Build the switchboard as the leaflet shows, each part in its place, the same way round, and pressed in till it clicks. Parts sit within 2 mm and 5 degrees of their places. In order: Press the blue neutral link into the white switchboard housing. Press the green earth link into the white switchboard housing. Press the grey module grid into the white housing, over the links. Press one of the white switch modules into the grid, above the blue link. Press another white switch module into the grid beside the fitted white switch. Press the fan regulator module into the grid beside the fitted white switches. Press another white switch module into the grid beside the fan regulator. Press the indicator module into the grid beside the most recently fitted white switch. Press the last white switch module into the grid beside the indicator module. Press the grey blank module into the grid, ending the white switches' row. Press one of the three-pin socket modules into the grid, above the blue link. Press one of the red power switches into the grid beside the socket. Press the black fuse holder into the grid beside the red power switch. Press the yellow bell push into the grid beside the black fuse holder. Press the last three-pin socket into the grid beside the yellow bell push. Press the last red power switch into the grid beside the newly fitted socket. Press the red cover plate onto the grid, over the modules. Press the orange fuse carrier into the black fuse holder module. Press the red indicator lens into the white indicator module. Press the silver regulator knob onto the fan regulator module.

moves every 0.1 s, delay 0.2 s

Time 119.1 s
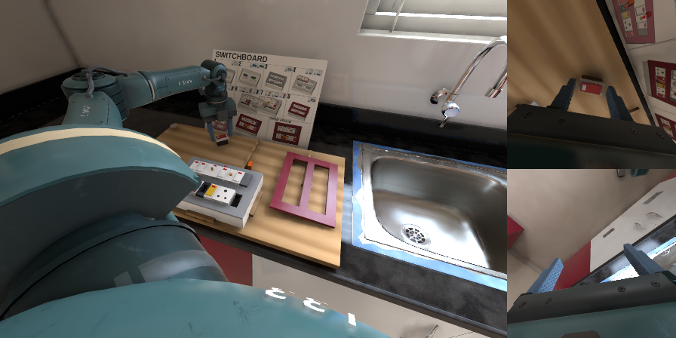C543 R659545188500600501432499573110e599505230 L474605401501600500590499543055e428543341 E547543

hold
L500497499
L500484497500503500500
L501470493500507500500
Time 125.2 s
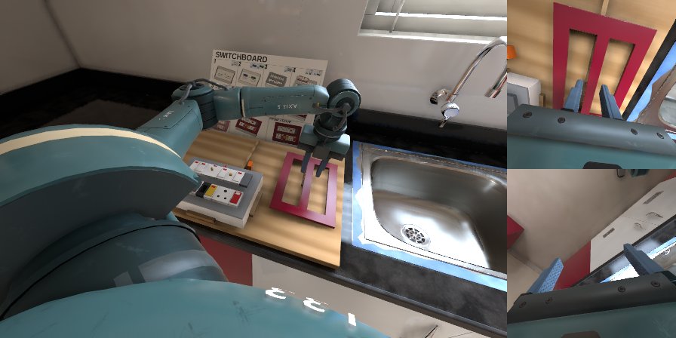C543 R659545188500600501432500573110e599505230 L542600350491600503594509468031e471551350 E547543

L500501500
L500502500
L500508500
L500515500
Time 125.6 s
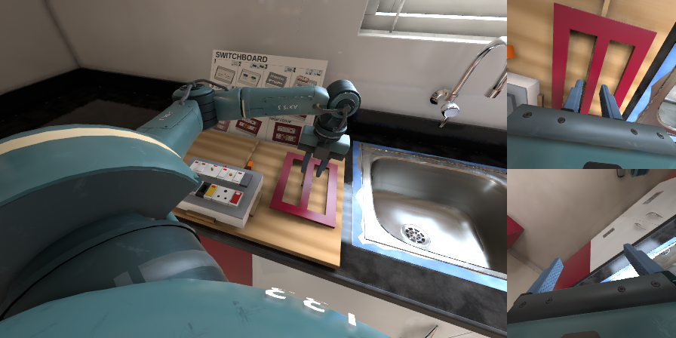C543 R659545188500600501432499573110e599505230 L542600351491600503595509469031e471551350 E547543

L500518500
L500517500
L500512500
L500505500500500500479
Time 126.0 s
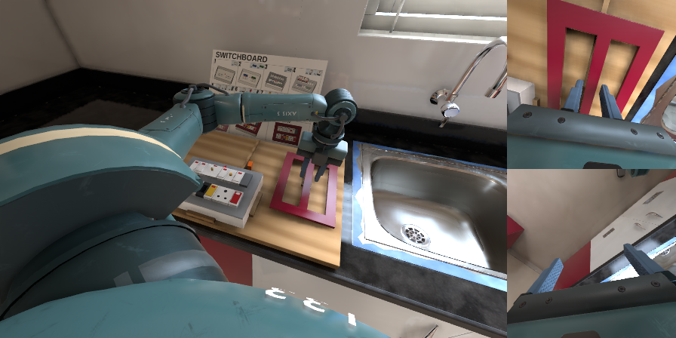C543 R659545188500600501432499573110e599505230 L542606351491600503595509469031e471553349 E547543

hold
L500500500
hold
L499497500
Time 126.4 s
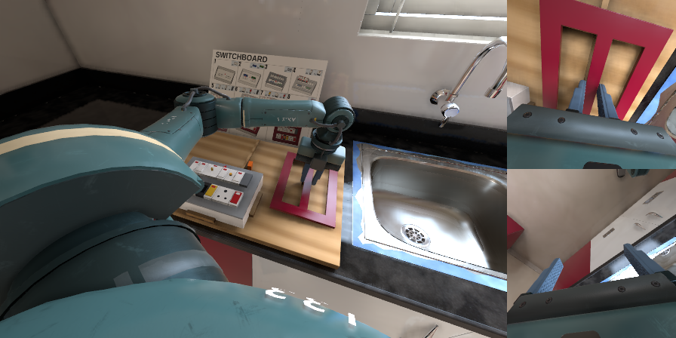C543 R659545188500600501432499573110e599505230 L542609351491600503595509469021e471555349 E547543

L495485500500497500500
L490471499500493499500
L480471497500487499500
L469479496500481499500
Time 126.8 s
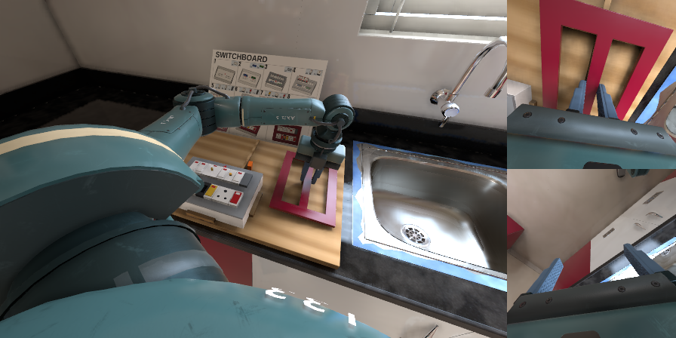C543 R659545188500600501432499573110e599505230 L541606351492600503595509470021e470553349 E547543

L461487495499475499500
L455492494499471499500
L452494494500469498500
L451495494500469498500
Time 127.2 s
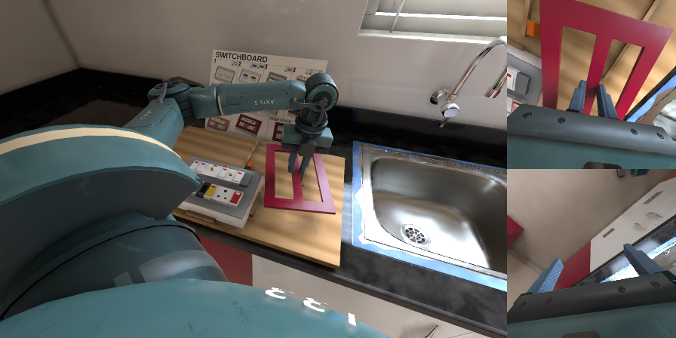C543 R659545188500600501432499573110e599505230 L528597349493600501600507498021e457550350 E547543

L451495494500469499500
L452496494500469499500
L452495494500469498500
L451495494500469499500
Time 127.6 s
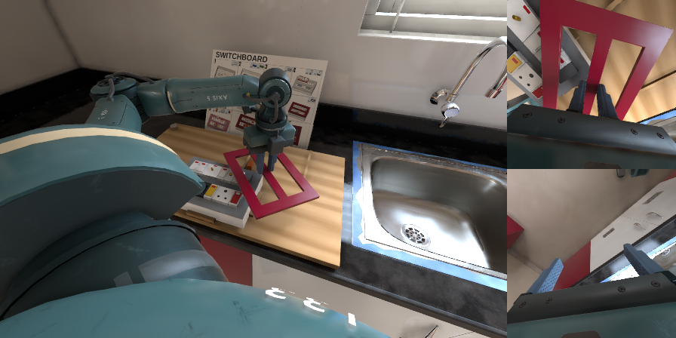C543 R659545188500600501432499573110e599505230 L507594347496600498590504544021e434545344 E547543

L452494495501469499500
L454496495502470499500e460482459
L462501495501476499500
L473506497500483500500
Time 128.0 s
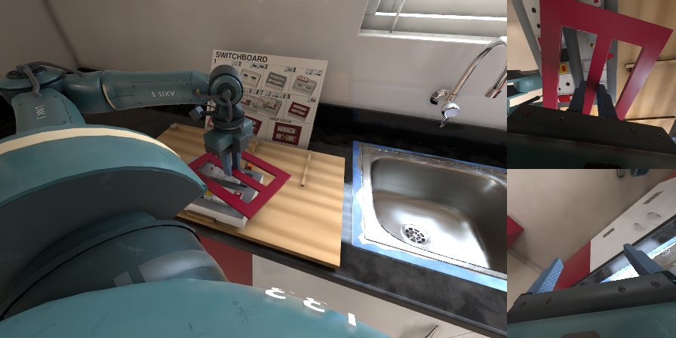C543 R659545188500600501432499573110e599505230 L485592344500600499559501581021e412536329 E547543

L486506499500491501500
hold
hold
hold
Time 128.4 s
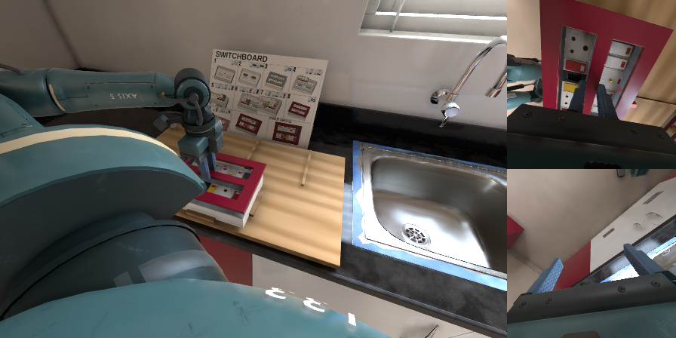C543 R659544188500600501432499573110e599505230 L473593343501600500534500594021e402531317 E547543

hold
L500503500
L499506500
L499507500
L500507500
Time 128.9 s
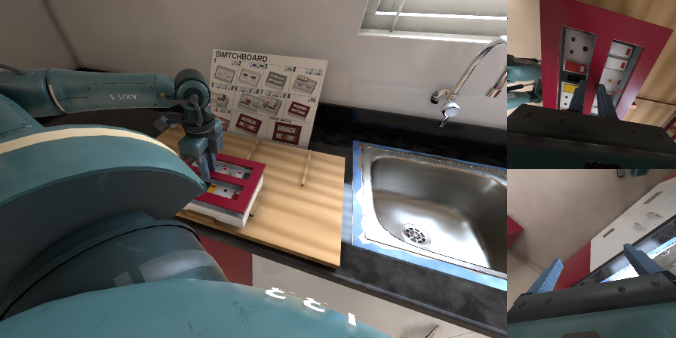C543 R659544188500600501432499573110e599505230 L473594343501600500534500594021e402531317 E547543

L500507500
L500506500500500500510
L500503500500500500505
L500501500
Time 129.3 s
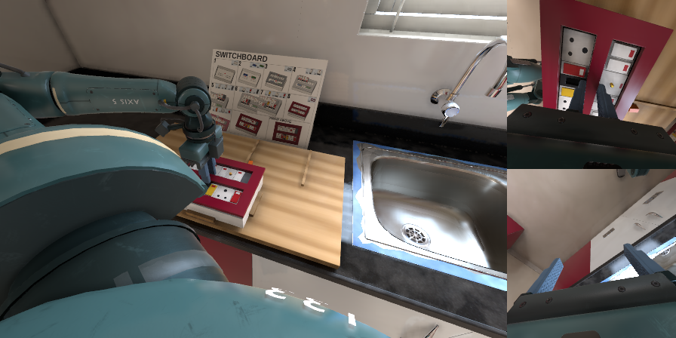C543 R659544188500600501432499573110e599505230 L473597343500600500534500594021e402531317 E547543

hold
hold
hold
L500499500500500500474
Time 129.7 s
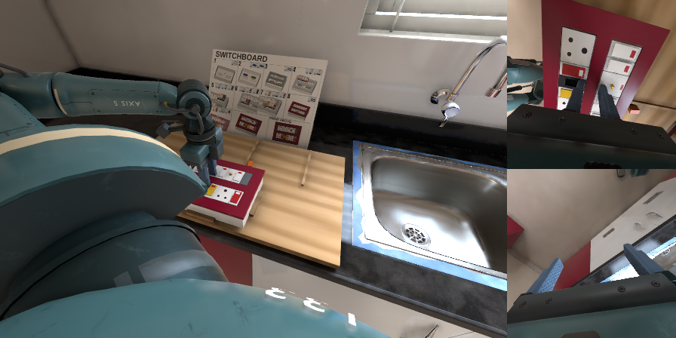C543 R659544188500600501432499573110e599505230 L473598343500600500534500594026e403531318 E547543

hold
hold
hold
L500501500
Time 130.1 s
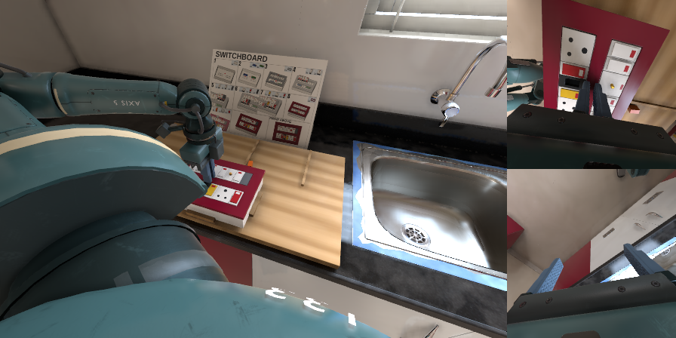C543 R659544188500600501432499573110e599505230 L473598343500600500534500594004e403531318 E547543

L500506500
L500511500
L500512500
L500512500499500500500
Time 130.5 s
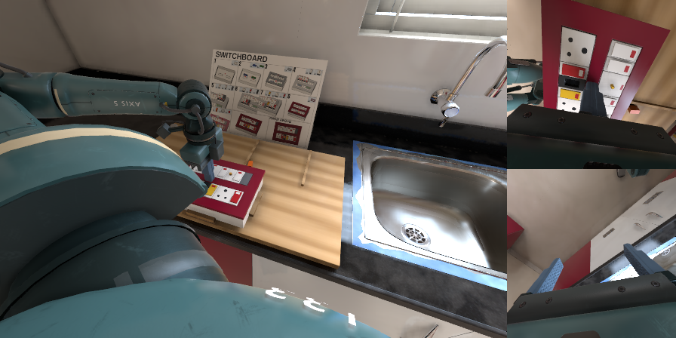C543 R659545188500600501432499573110e599505230 L473599344501600500534500594000e403531318 E547543

L500511500
hold
L500510500
L500505500
L501497501
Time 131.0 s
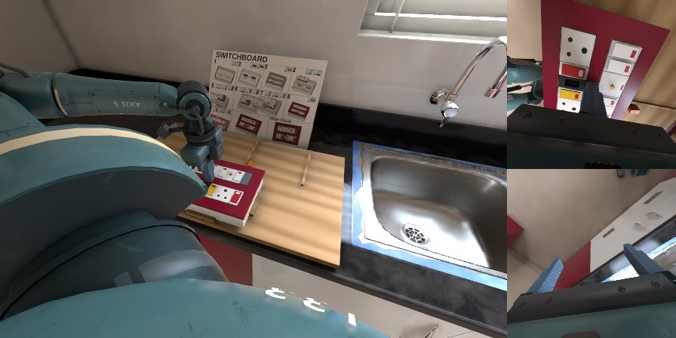C543 R659545188500600501432499573110e599505231 L473599344501600500534500594000e403531318 E547543

L504486504500499500500
L509477508
L518483516500498500500
L526493524500496500534
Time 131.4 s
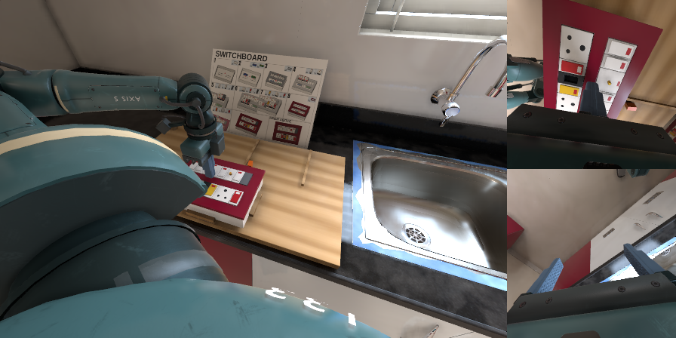C543 R659544188500600501432500573110e599505230 L474594345501600500533500594000e403531318 E547543

L532502531500495500500
L535508535500495500500
L535511534500495500500
L532512531501495500500
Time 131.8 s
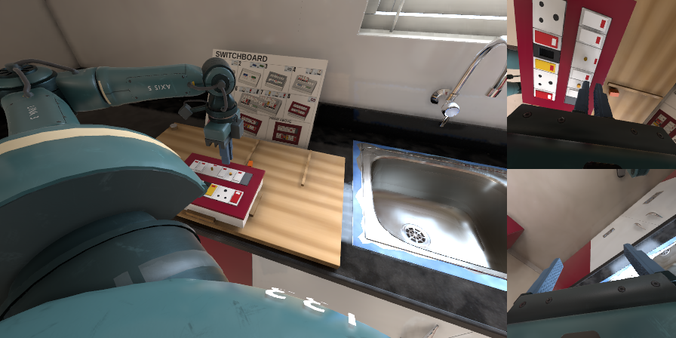C543 R659544188500600501432500573110e599505230 L486592356501600499528501596014e412536330 E547543

L524515522501496500500e524509516
L514517514
L506511507501499500500
hold
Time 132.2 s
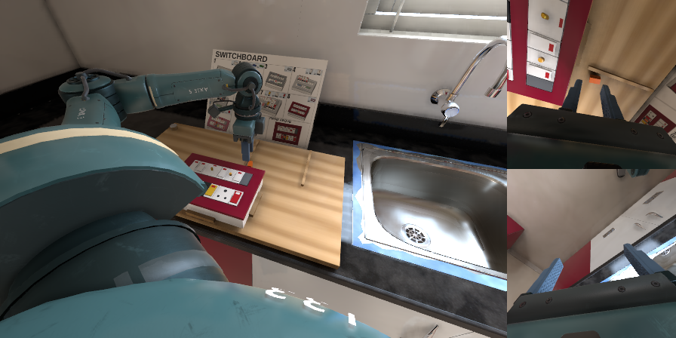C543 R659545188500600501432499573110e599505230 L499598367501600499521501598034e427544340 E547543

L500500500
hold
L500501500
L500508500
L500515500
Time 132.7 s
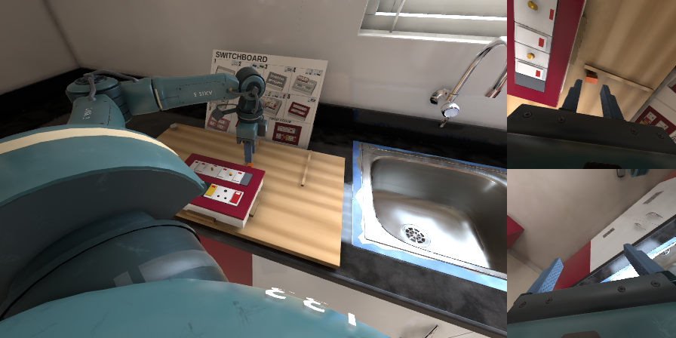C543 R659545188500600501432499573110e599505230 L499600368501600499521500598034e429544341 E547543

L500519500
L500518500
L500511500
L500504501
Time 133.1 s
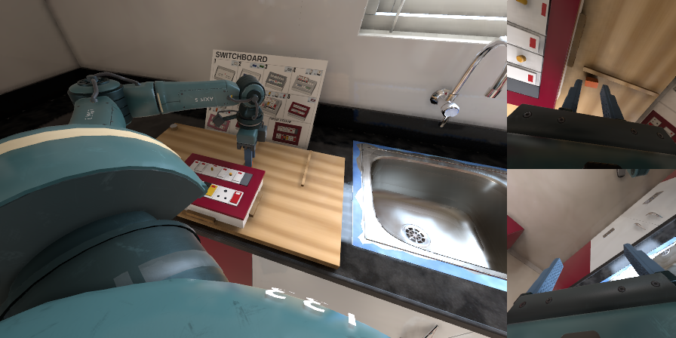C543 R659545188500600501432499573110e599505230 L500606368501600500521500598034e429545341 E547543

hold
hold
L500500500500500500478
hold
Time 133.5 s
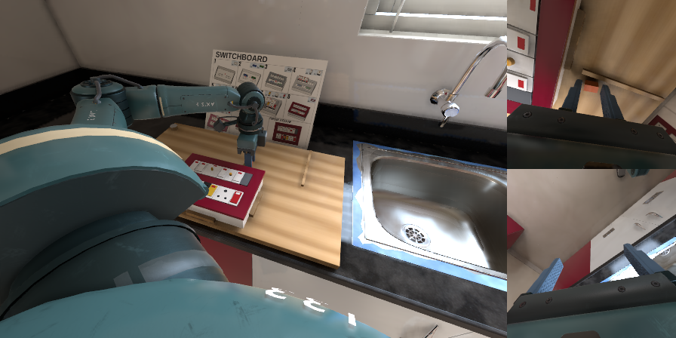C543 R659545188500600501432499573110e599505230 L500609369501600500521500598034e429546341 E547543

hold
hold
L500497500
L499483498
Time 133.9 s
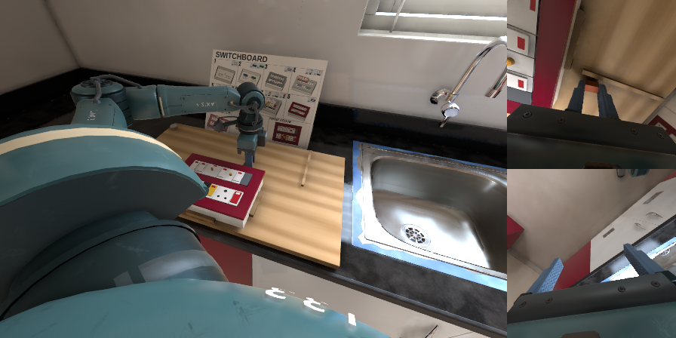C543 R659545188500600501432499573110e599505230 L500609369501600500521500598023e429546341 E547543

L497469496
L493467491500501500500
L487473486500502500500
L480479478500503500500
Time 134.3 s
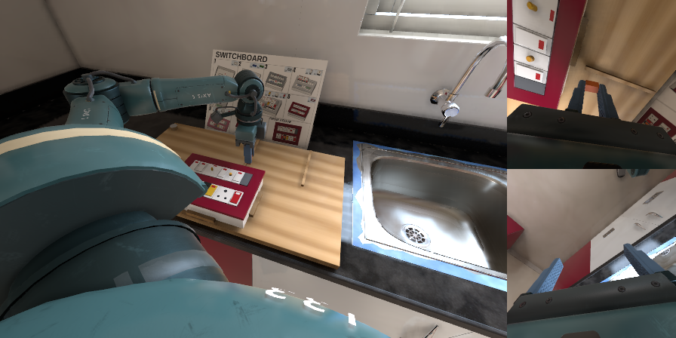C543 R659545188500600501432499573110e599505230 L499600367501600500521500598023e428544341 E547543

L475484472500503500500
L470490465499504500500
L466495461499505500500
L464497459499505500500e466483462
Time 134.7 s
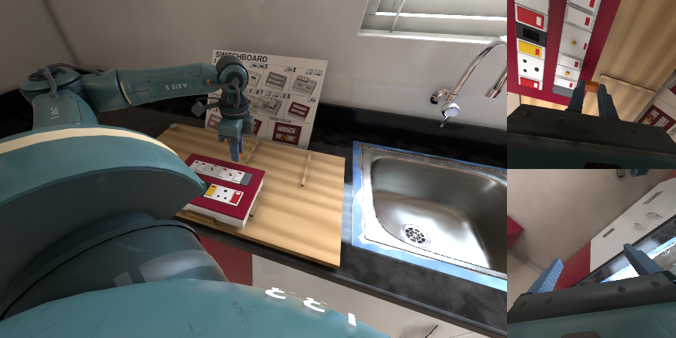C543 R659545188500600501432499573110e599505230 L489591357501600501525499597023e418539335 E547543

L465499459499505500500e468485458
L473504468499504500500e476487464
L481509478e485491474
L490507489
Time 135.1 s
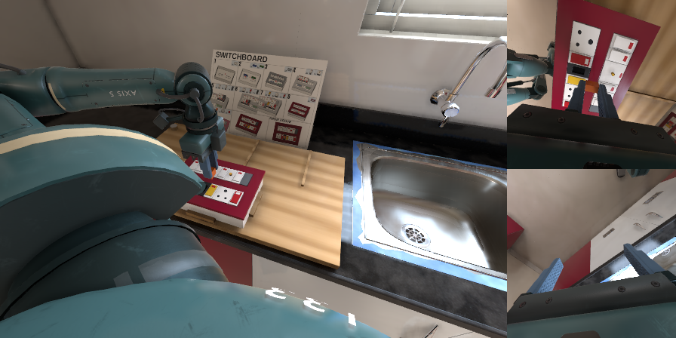C543 R659545188500600501432499573110e599505230 L474590339501600500532499595023e403532318 E547543

L497502497500501500500
hold
hold
hold
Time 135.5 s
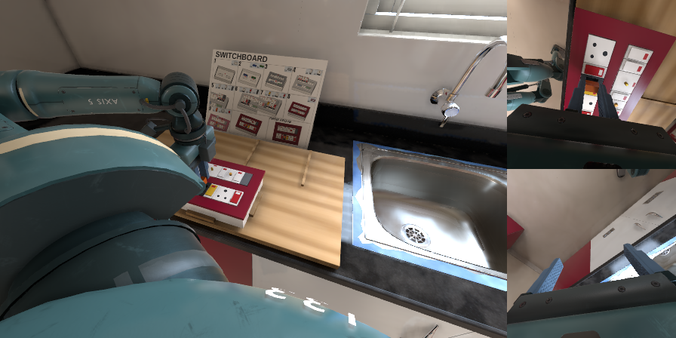C543 R659545188500600501432499573110e599505230 L470592335501600500534500594023e398529311 E547543

hold
L500505500
L500509500
L500510500
L500510500
L500511500
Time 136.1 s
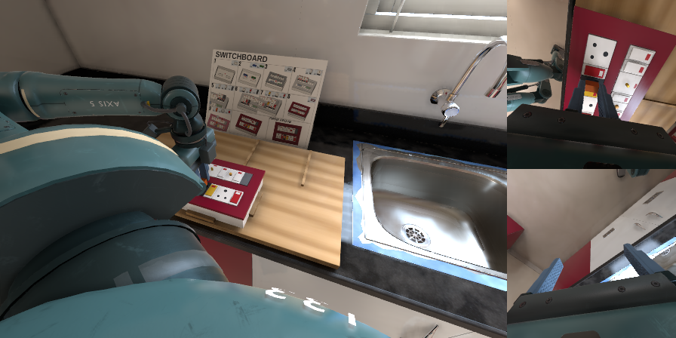C543 R659545188500600501432499573110e599505230 L470594335501600500534500594023e399529311 E547543

L500512500
L500511500
hold
hold
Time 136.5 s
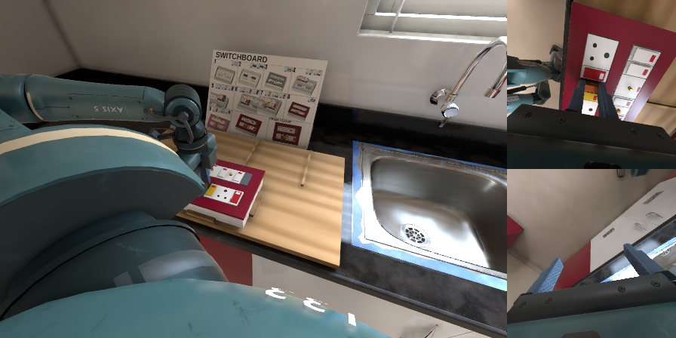C543 R659545188500600501432499573110e599505230 L470598336501600500534499594023e399529312 E547543

hold
L500504500500500500500
L500501500500500500510
L500501500500500500508
L500500500
hold
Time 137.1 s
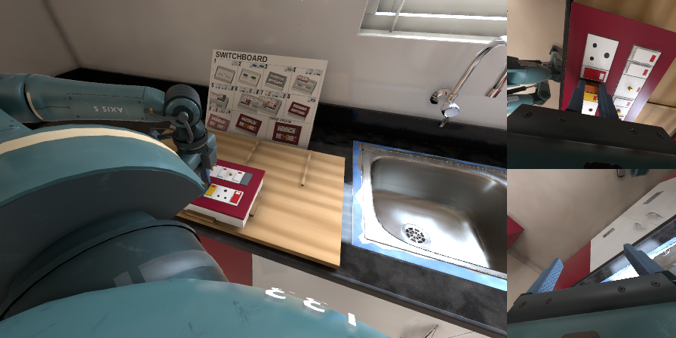C543 R659545188500600501432499573110e599505230 L470598335501600500534499594027e399529312 E547543

L499497500500501500500
L496485501500504500500
L492473501500508500500
L485476500500516500500e490499480
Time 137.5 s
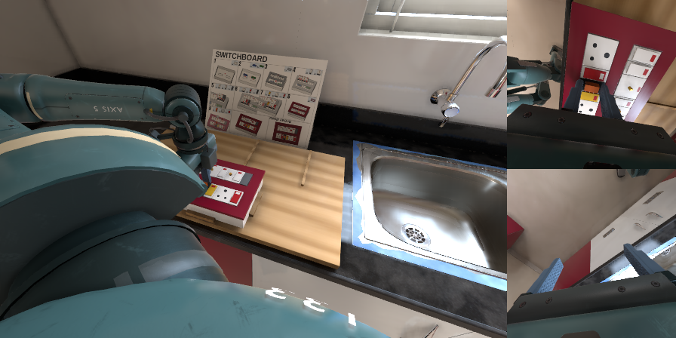C543 R659545188500600501432500573110e599505230 L470597335501600500535499594031e399529311 E547543

L478485501500524500494e488500474
L469496501500532500500e488497466
L463504502500539500500e488496461
L460509501499543500500e490497461
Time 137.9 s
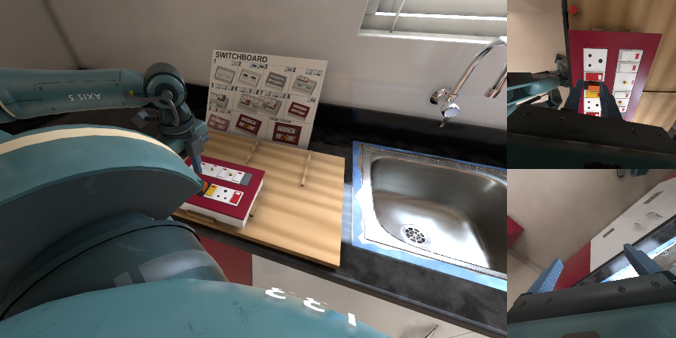C543 R659545188500600501432499573110e599505230 L463588336501600501556499583029e395528303 E547543

L459510502500545501500e492499463
L459511502500545501500e495500468
L461513501500542501500e497500472
L470520501500532500500e498502481
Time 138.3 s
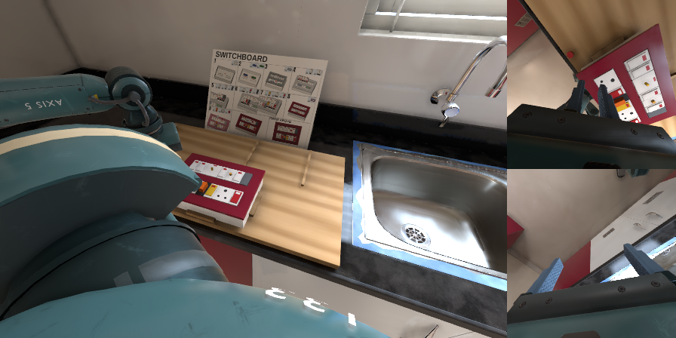C543 R659545188500600501432499573110e599505230 L446591337502600500594498534025e390527286 E547543

L481524501500520500500e499503492
L491516501500510501500e499502498
hold
hold
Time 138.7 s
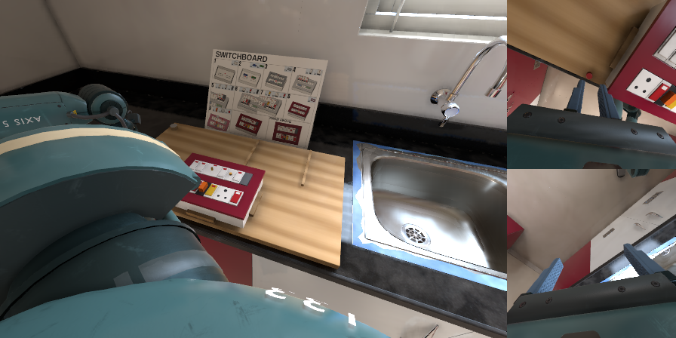C543 R659544188500600501432499573110e599505230 L433599337502600500599498486025e389528277 E547543

L501500500500500500500
L500502500
L500510500
L500518500
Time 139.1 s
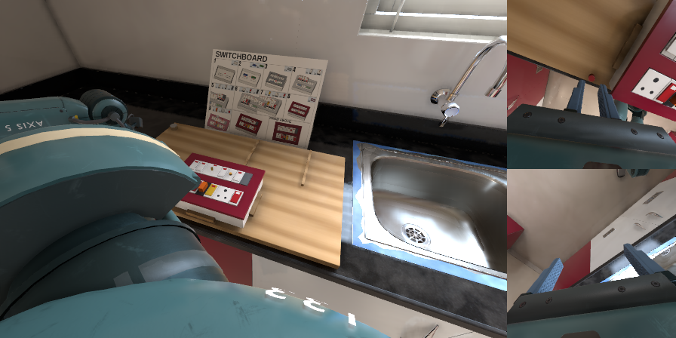C543 R659544188500600501432499573110e599505230 L432600337501600500599499483025e389528277 E547543

L500522500
L500521500
L500514500
L500505500501500500482e499505499
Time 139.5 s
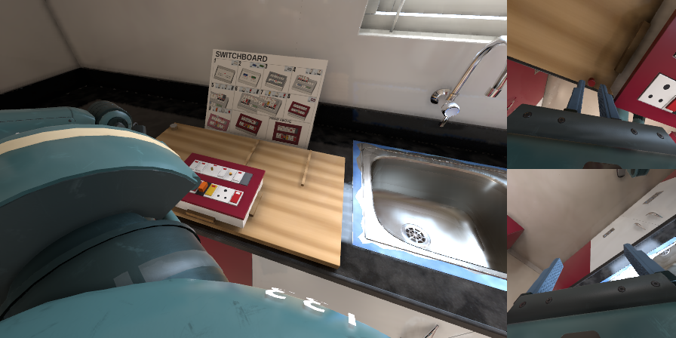C543 R659544188500600501432499573110e599505230 L432607337501600500599499483025e389528280 E547543

hold
L500500499500500500500
hold
hold
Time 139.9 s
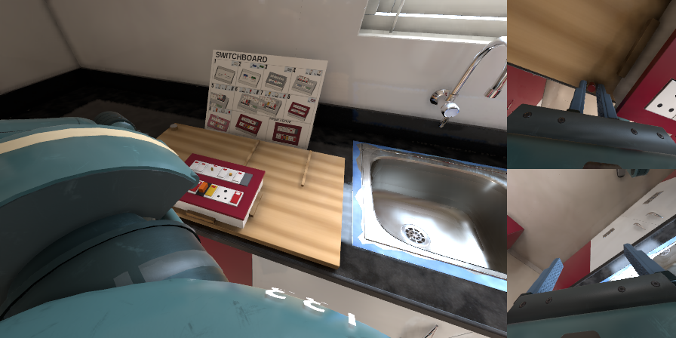C543 R659545188500600501432499573110e599505230 L432611337501600501599499483015e389530280 E547543

hold
L500498500
L500483500500501500500
L502468501500502500500
L509465502500505500500
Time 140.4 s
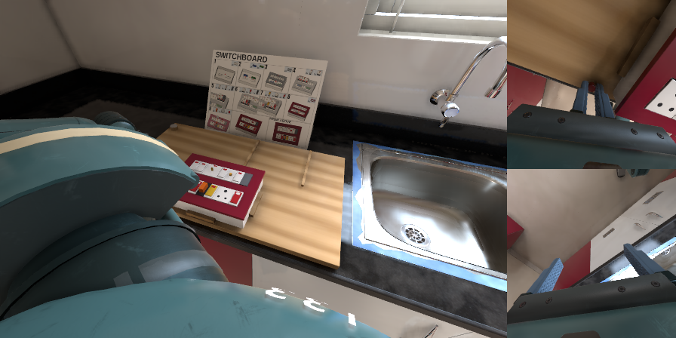C543 R659545188500600501432499573110e599505230 L432611337501600500599499483013e389530280 E547543

L516470503500509500500e501500507
L525477505499514500500e501502518
L534483507499518500500e504503532
L543489509500524500500e507504542
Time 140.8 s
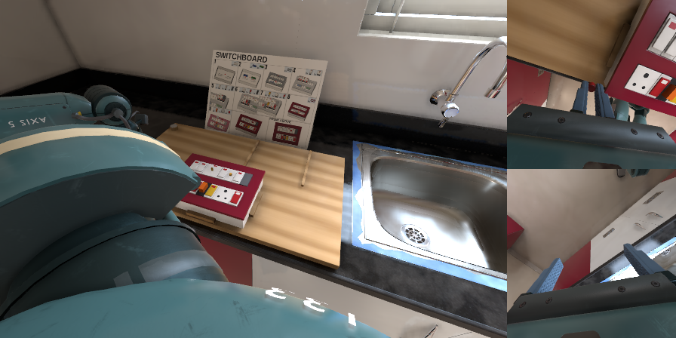C543 R659545188500600501432499573110e599505230 L436597338501600501597499475013e389528280 E547543

L550494510500528500500e512509552
L553497511500529500500
L554498512500530499500
L555499511500531499500
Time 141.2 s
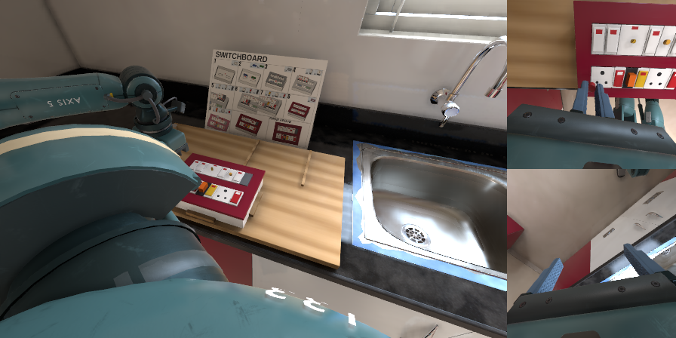C543 R659545188500600501432500573110e599505230 L454591341500600500582500443013e393530298 E547543

L553499510500529500500
L542504508500523500500
L529509506500516499500
L515507503500508499500
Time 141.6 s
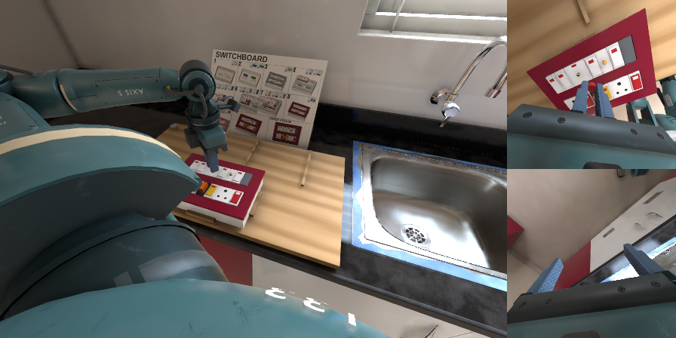C543 R659545188500600501432500573110e599505230 L478590346500600500548499412013e406535323 E547543

hold
L500500500501500500500
L499500500
hold
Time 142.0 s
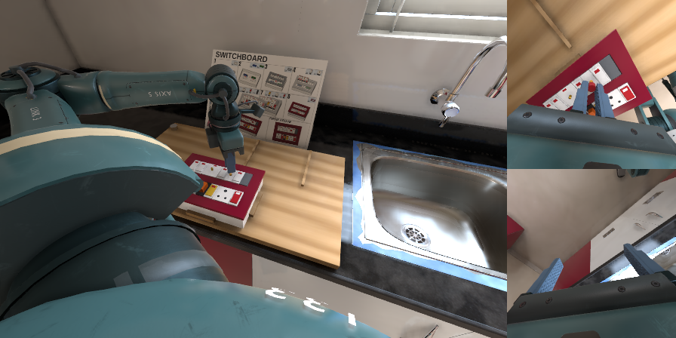C543 R659545188500600501432500573110e599505230 L487593347501600499534499406013e413537330 E547543

hold
hold
L500505500
L499509499
L499511499
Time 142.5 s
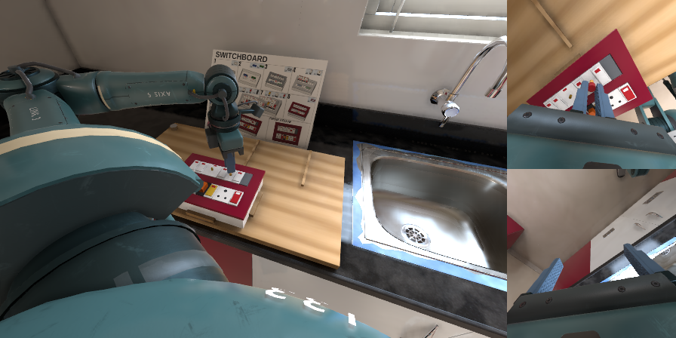C543 R659545188500600501432499573110e599505230 L486593347501600500534500406013e412537330 E547543

L500511500
L501512500
L501515500
L499511499
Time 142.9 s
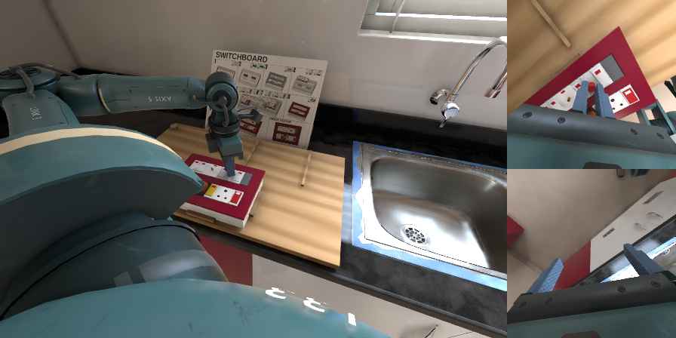C543 R659545188500600501432499573110e599505230 L486596347501600501535500406014e412537330 E547543

hold
hold
hold
L499505500
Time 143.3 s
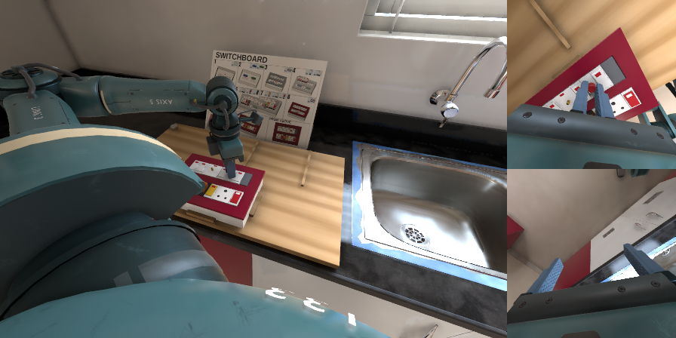C543 R659545188500600501432499573110e599505231 L486598348501600501535501406013e412537330 E547543

L500501500500500500510
L500500500501500500508
hold
hold
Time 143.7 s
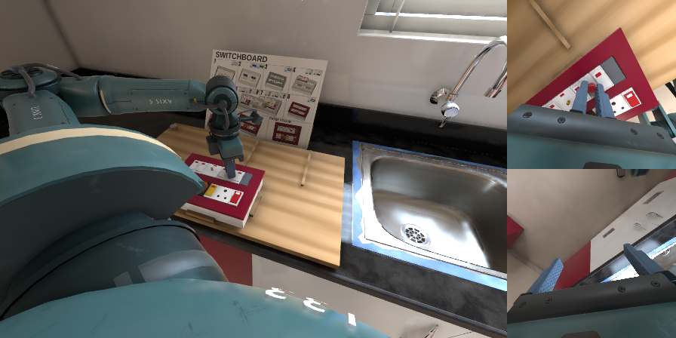C543 R659545188500600501432499573110e599505230 L486598348501600501535501406019e412537329 E547543

L500498500
L500483501
L499468503
L495467508
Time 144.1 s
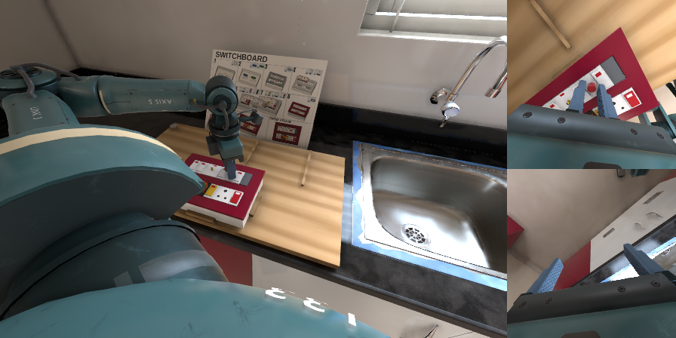C543 R659545188500600501432500573110e599505230 L486597347501600502535501406021e412537329 E547543

L491474515499500500516
L486483523
L481492531
L476501538
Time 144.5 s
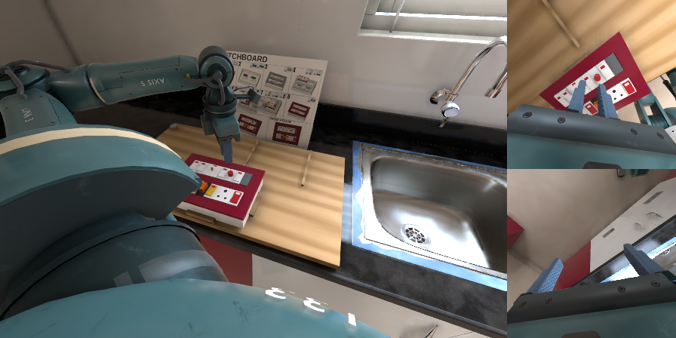C543 R659545188500600501432499573110e599505230 L484584351502600501534501406025e411537329 E547543

L473508544
L472511547
L472512548
L471513549500500501500
